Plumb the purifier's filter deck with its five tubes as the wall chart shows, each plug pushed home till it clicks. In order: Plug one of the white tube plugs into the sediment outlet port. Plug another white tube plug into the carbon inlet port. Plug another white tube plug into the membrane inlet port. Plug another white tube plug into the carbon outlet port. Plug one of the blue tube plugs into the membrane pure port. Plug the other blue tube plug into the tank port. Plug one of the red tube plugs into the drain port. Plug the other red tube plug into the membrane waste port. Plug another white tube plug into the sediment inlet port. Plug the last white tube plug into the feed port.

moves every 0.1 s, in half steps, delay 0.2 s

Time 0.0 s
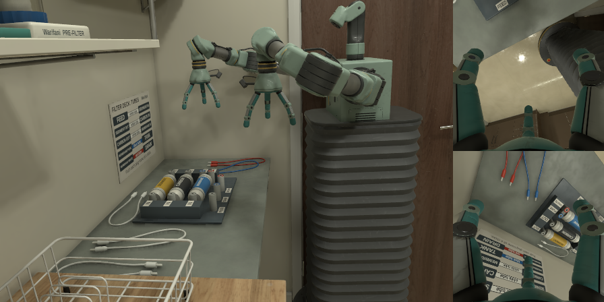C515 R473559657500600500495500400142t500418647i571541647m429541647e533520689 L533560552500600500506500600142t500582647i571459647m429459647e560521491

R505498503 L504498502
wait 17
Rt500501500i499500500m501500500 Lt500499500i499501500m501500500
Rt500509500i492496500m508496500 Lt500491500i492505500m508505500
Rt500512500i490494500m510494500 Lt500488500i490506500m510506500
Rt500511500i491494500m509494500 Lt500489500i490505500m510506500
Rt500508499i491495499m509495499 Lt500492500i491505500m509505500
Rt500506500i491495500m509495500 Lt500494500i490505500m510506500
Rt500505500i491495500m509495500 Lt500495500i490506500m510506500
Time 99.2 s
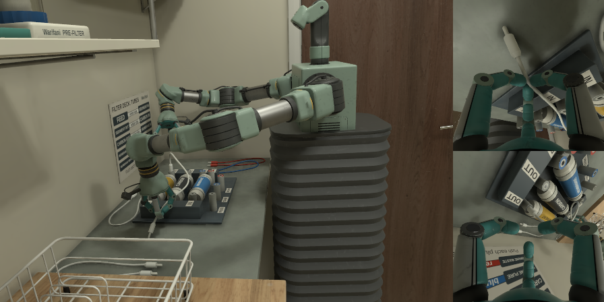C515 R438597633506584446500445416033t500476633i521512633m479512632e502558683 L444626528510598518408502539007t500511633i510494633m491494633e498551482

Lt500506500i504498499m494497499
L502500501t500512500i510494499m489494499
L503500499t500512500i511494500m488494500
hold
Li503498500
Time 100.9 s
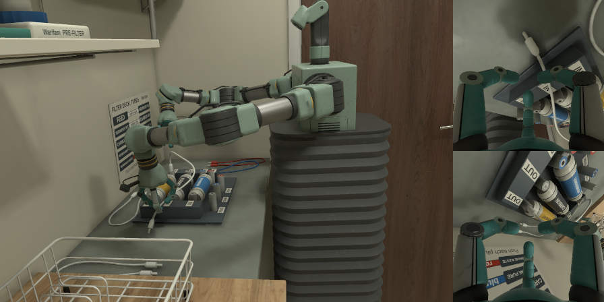C515 R438597633506584446500445416033t500476633i521512633m479512632e502558683 L444618528510598518408502539032t500524633i521488632m479487633e498546481

hold
hold
L502496501498490499500
L503494499496480498500
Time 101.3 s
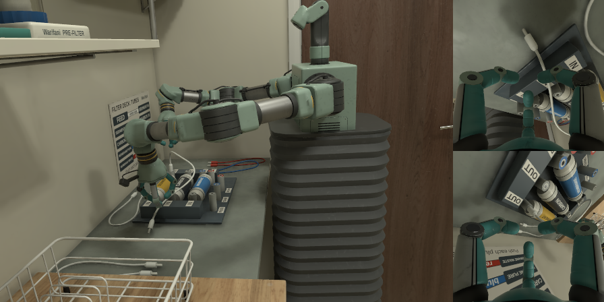C515 R438597633506584446500445416033t500476633i521512633m479512632e502558683 L444615528510598518408502539032t500524633i521488632m479487633e498545481

L501494498493468496500
L500496496491460495500
L498496495488454496500
L498498495488452496500
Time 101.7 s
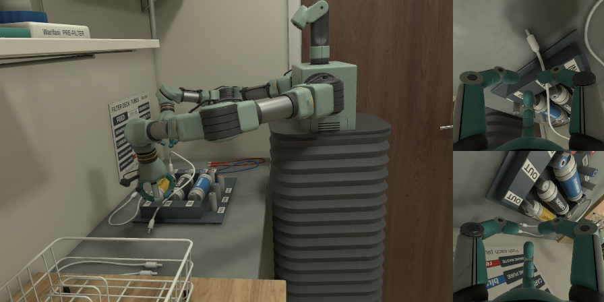C515 R438597633506584446500445416033t500476633i521512633m479512632e502558683 L444615528509598517404504529032t500524633i521488632m479487633e498545481

L498498495488450496500
L498498495488450496500
L496500494488450496500
L496500494487450498500
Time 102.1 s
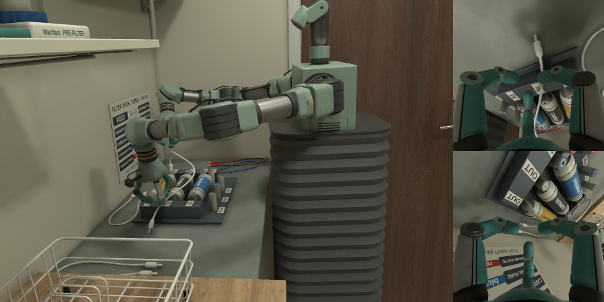C515 R438597633506584446500445416033t500476633i521512633m479512632e502558683 L443615527508599513400507503032t500524633i521488632m479487633e498544481

L496500491489450499500
L496502491489450499500
L496502491491450500500
L496504491491450500500
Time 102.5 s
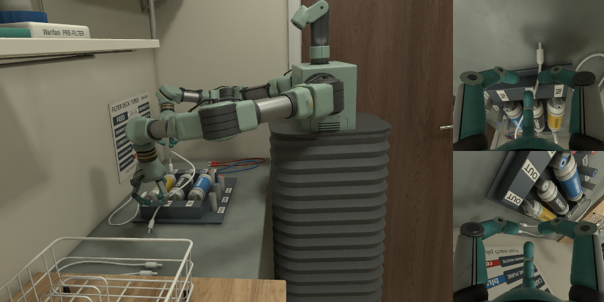C515 R438597633506584446500445416033t500476633i521512633m479512632e502558683 L441615526505599509404508472032t500524633i521488632m479487633e497544482

L496504491490450502500
L496506491490450502500
L496508491490450502500
L496508491490448502500
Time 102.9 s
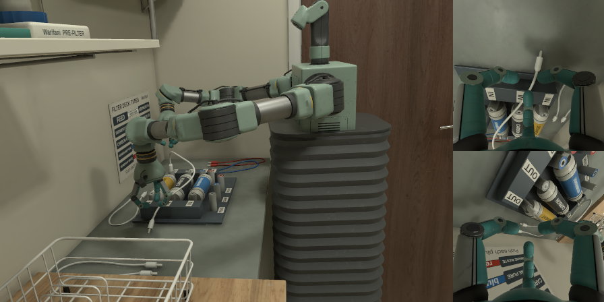C515 R438597633506584446500445416033t500476633i521512633m479512632e502558683 L440616524504600505413506450032t500524633i521488632m479487633e497545483

L496510491490448502500
L496512491491448504500
L497514492491450504500
L496516494493450505500
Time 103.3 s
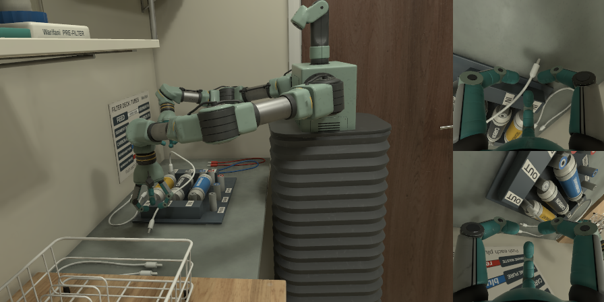C515 R438597633506584446500445416033t500476633i521512633m479512632e502558683 L439618523502600501430502428032t500524633i521488632m479487633e497546483

L497516496493452505500
L497518496493452505500
L499520497493456505500
L499520497495462504500
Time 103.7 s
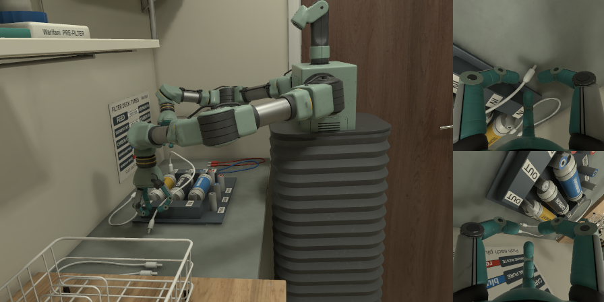C515 R438597633506584446500445416033t500476633i521512633m479512632e502558683 L438621521500600497452497412032t500524633i521488632m479487633e496548484

L502524501495472504500
L503526504496480503500
L504520505
hold
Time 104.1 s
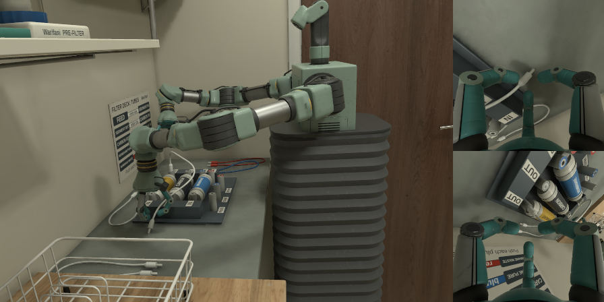C515 R438597633506584446500445416033t500476633i521512633m479512632e502558683 L438625521498600494471493405032t500524633i521488632m479487633e496551485

hold
hold
hold
L495512511t500499499i499501499m502501499
L487526520t500495498i494504497m507504497
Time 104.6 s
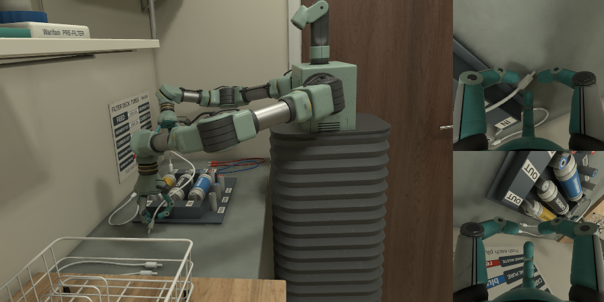C515 R438597633506584446500445416033t500476633i521512633m479512632e502558683 L438627522498600493474493404032t500524633i521488632m479487633e496553486

L486536527t500499499i499501499m502501499
L494534526t500496498i494504497m506504497
L499524520t500500501i500500502m500500501
Lt500498500i497502500m503502499
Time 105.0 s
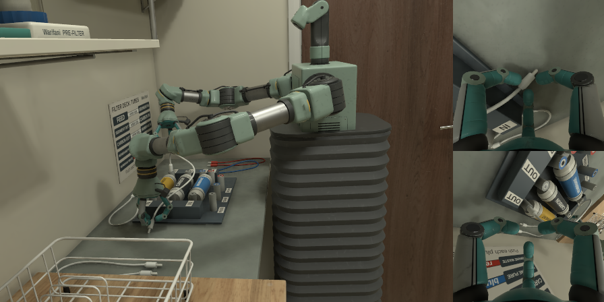C515 R438597633506584446500445416033t500476633i521512633m479512632e502558683 L436631524498600493474493404025t500521631i518490631m482490631e495555489

Lt500501502i502499502m498499502
hold
hold
Lt500499500i499501500m501501500
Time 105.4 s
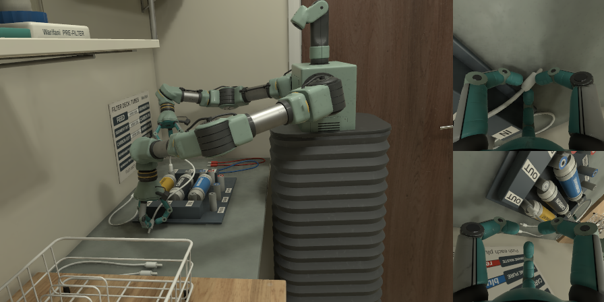C515 R438597633506584446500445416033t500476633i521512633m479512632e502558684 L436634526498600493474493404022t500520632i516491631m484491631e494557491

Lt500495498i493504497m506504497
Lt500493496i491505495m509505495
Lt500493496i491505495m509505495
Lt500494498i492504496m508504496
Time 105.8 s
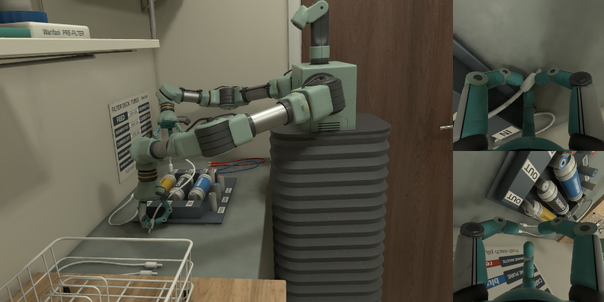C515 R438597633506584446500445416033t500476633i521512633m479512632e502558683 L436634526498600493474493404018t500518632i514492631m486492631e494557491

Li492504495m508504495
Lt500496499i491504495m509504494
Lt500496499i490504494m510505493
Li490505493m511505492
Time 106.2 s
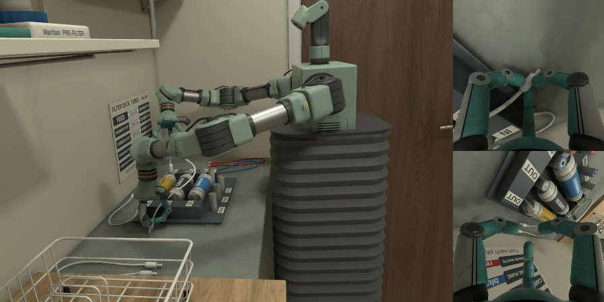C515 R438597633506584446500445416033t500476633i521512633m479512632e502558683 L436633526498600493474492404013t500514629i513493630m487493631e494557491

Lt500496499i489505492m512505492
hold
Lt500495498i488505491m513506490
L503496499
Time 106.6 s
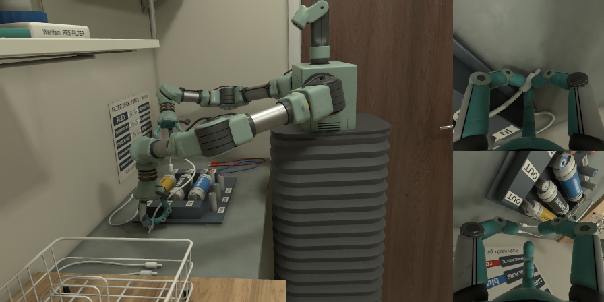C515 R438597633506584446500445416033t500476633i521512633m479512632e502558683 L436633526498600493474492404012t500514629i513494631m487493631e494557491

L503492499
L501486498
L502480496t500497500i487505490m514505490
L502474496
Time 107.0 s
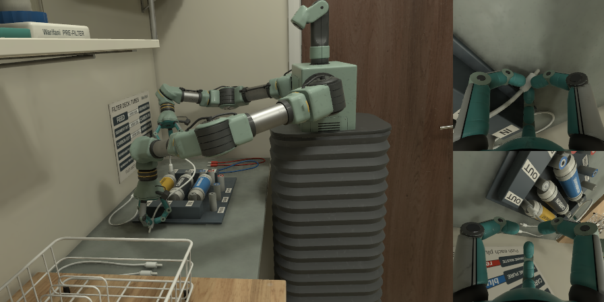C515 R438597633506584446500445416033t500476633i521512633m479512632e502558683 L436633526498600493474492404011t500512628i513494631m487493631e494557491

L503470495i486504490
L502472496
hold
hold
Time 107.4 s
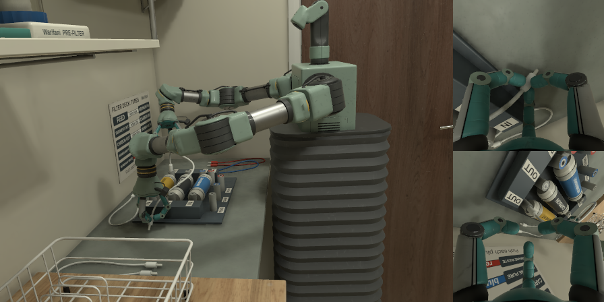C515 R438597633506584446500445416033t500476633i521512633m479512632e502558683 L435630526498600493474493404011t500512629i513494631m487493631e494555491

Lt500498500
Lm515504489
hold
Li485503489
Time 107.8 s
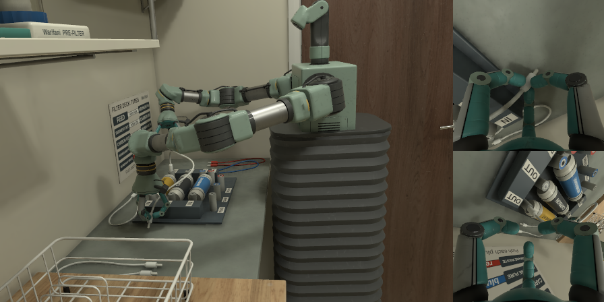C515 R438597633506584446500445416033t500476633i521512633m479512632e502558683 L435628525498600493474493404011t500512629i513494631m487493631e494554490

L504484500
L505462503503500499500t500499501
L507436508506504496500
L511414519515508492500
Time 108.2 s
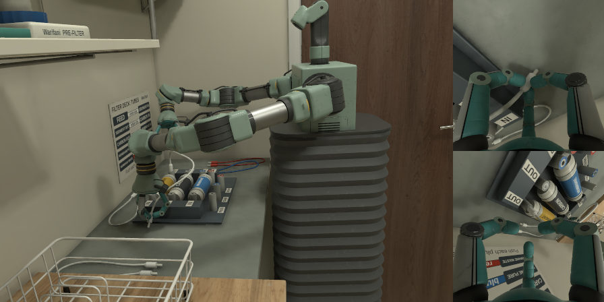C515 R438597633506584446500445416033t500476633i521512633m479512632e502558683 L435627525498600493474493404011t500512629i513494631m487493631e494553490

L516406535522512487500
L522406549531514484500
L527416561534516482500i484503488m516504488
L532428570537518481500t500500501
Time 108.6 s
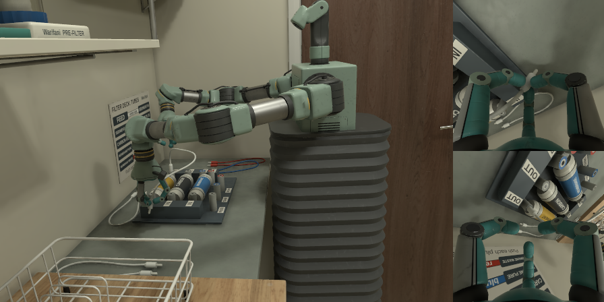C515 R438597633506584446500445416033t500476633i521512633m479512632e502558683 L437615529502600501470501405011t500512629i513494631m487493631e494548489

L533444575539518482500
L534456578539518482500
L532470577540518482500
L532482573540516482500
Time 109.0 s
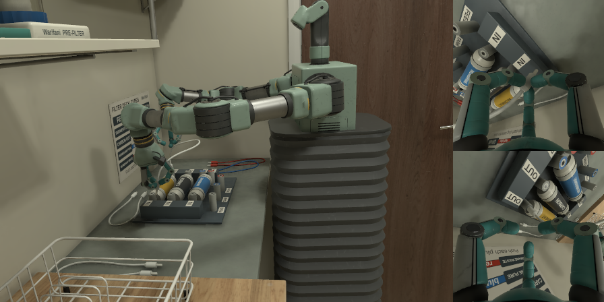C515 R438597633506584446500445416033t500476633i521512633m479512632e502558683 L442604542515597521462525411011t500513630i513494630m487493631e493544490

L528498564539516484500
L523512552538514488500
L518526539530512490500
L514536525522506493500t500500501
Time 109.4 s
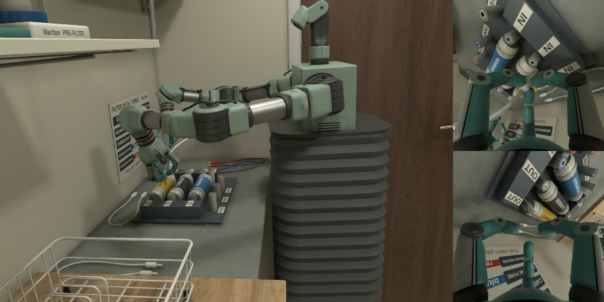C515 R438597633506584446500445416033t500476633i521512633m479512632e502558683 L446602552525590537458544421011t500513630i512494630m487493631e492547492

L509534513m517504487
L506524505
Lm516504488
hold
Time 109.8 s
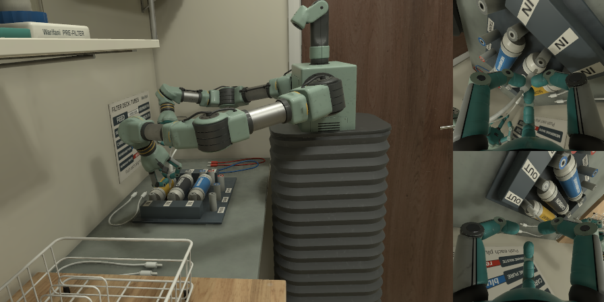C515 R438597633506584446500445416033t500476633i521512633m479512632e502558683 L448608556530584546457555428012t500513631i512494630m487493630e492553493

hold
hold
L504508500506506501500m516503488
L504520500512508499500
L504524500512508499500i484502489
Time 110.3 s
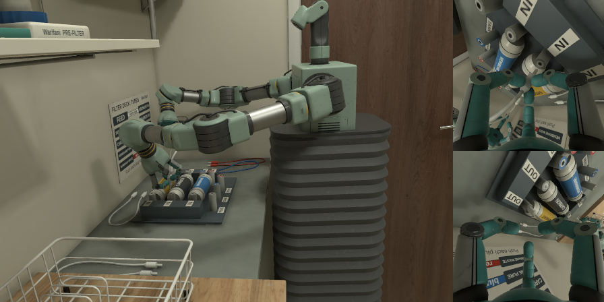C515 R438597633506584446500445416033t500476633i521512633m479512632e502558684 L448609556530583546457555429012t500514631i512494630m487493630e492555494

L504520500
L504516502
L504514502
L504514502
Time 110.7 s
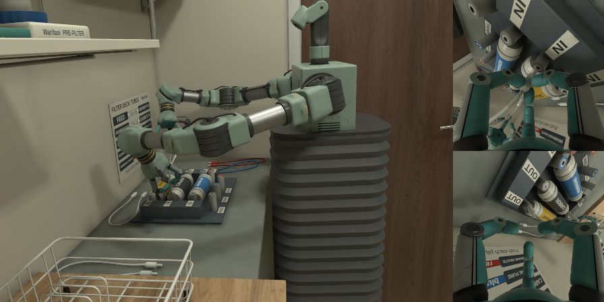C515 R437597633506584446500445416033t500476633i521512633m479512632e502558683 L448612556532581549455559433012t500514631i512494630m487493630e493558494

L504512500
L503510499
Lm516503489
Li485502490
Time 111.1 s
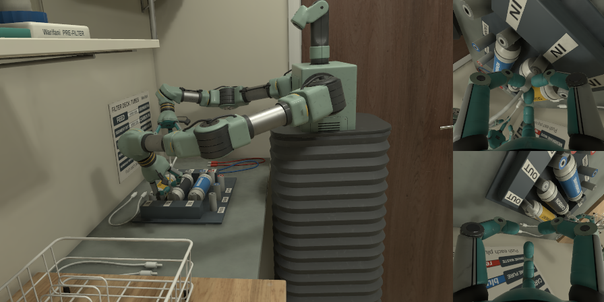C515 R438597633506584446500445416033t500476633i521512633m479512632e502558683 L448614556532581549455559433012t500514631i512493630m487493630e493559495

Lm516503489
hold
hold
L504506500
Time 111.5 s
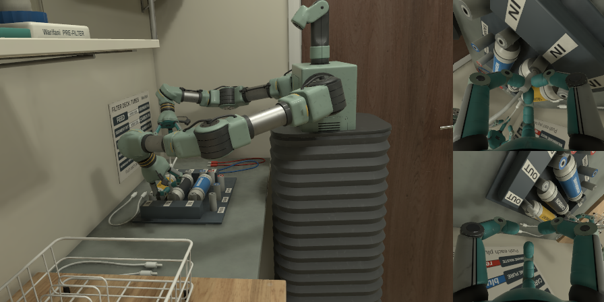C515 R438597633506584445500445416033t500476633i521512633m479512632e502558683 L448615556532581550455559433012t500513631i512492630m487492630e492559495

L504510500
L504512500
L503512499
L503506499m516503488
L504502500i489504493m512504492
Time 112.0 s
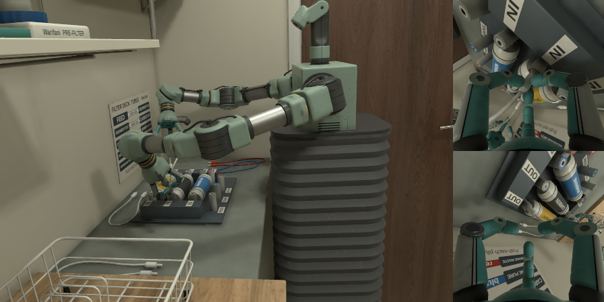C515 R438597633506584446500445416033t500476633i521512633m479512632e502558683 L448616556532581550455559433013t500513631i513492630m487492630e493559495

Li495501498m505501498
Lt500501500i500500501m499500500
Lt500502500i501499500m498499500
Lt500504500i502498500m497498500
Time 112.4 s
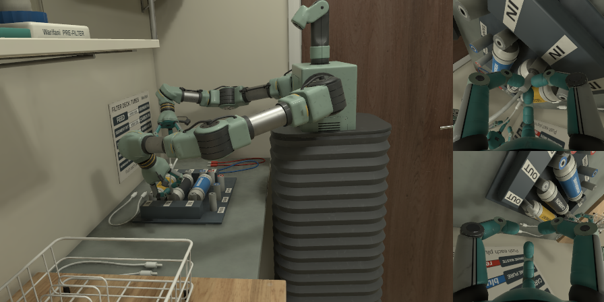C515 R438597633506584446500445416033t500476633i521512633m479512632e502558683 L448616556532581549455559433013t500513631i513492630m487492630e493559495

hold
L503496499i501499500m499499500
Lm501500500
L503494499499500502500
L504492500489500508500t500502501i501500501m500500501
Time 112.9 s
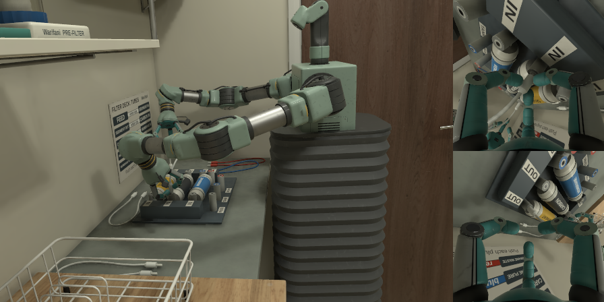C515 R438597633506584446500445416033t500476633i521512633m479512632e502558683 L448616557532581549455559433020t500517631i515490630m484490630e493560495

L505488503479500514500t500503501m498499501
L507482504469500520500i502500501m498499501
L507480504466500523500i502499501m498500501
L507478504463500524500t500501501m499500501
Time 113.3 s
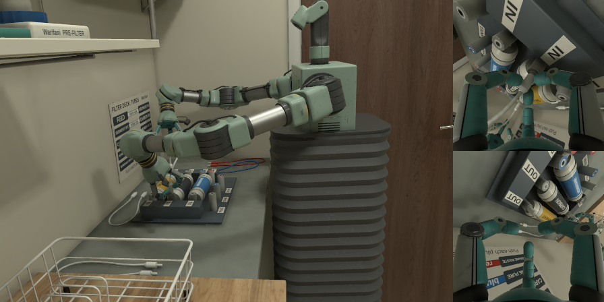C515 R438597633506584446500445416033t500476633i521512633m479512632e502558684 L448616556530584546453555431021t500519632i516490631m484490631e493558494

L507480504466500523500
L505484503474500516500
Li500500501
hold
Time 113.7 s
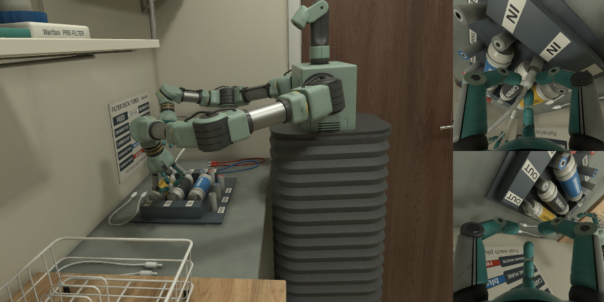C515 R438597633506584445500445416033t500476633i521512633m479512632e502558684 L449613556519594529447535422024t500521632i517490632m482490632e492553494

Lt500495500i497502501m503502501
Lt500492500i493504500m507504500
Lt500497498i496503497m504502498
Lt500498500i497502500m503501500
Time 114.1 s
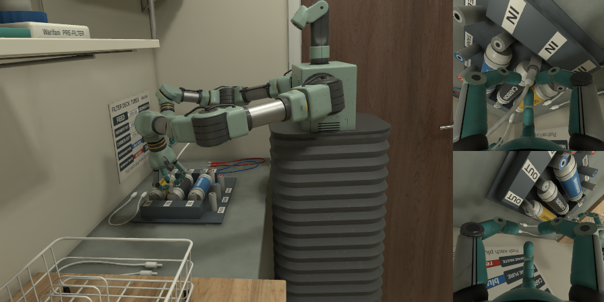C515 R438597633506584445500445416033t500476633i521512633m479512632e502558683 L449612556515596523446528420023t500520633i517490633m483490632e492551494

Lt500497500i496502500m504502500
Lt500497501i497502501m503502501
Lt500496500i497502500m503502500
Lt500497497i496503496m505503496
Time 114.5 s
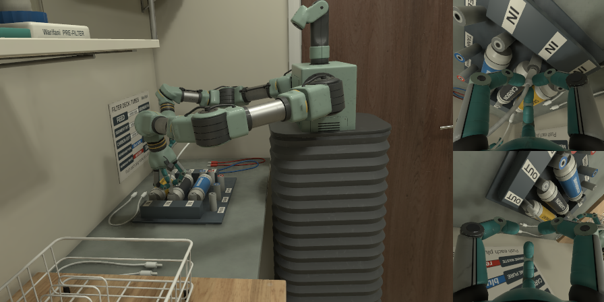C515 R438597633506584445500445416033t500476633i521512633m479512632e502558683 L449612556515596523446528420010t500514633i511494633m489493633e492551494

Lt500493494i491505492m510506491
Li490506491m511507490
Li491505493m510506491
hold
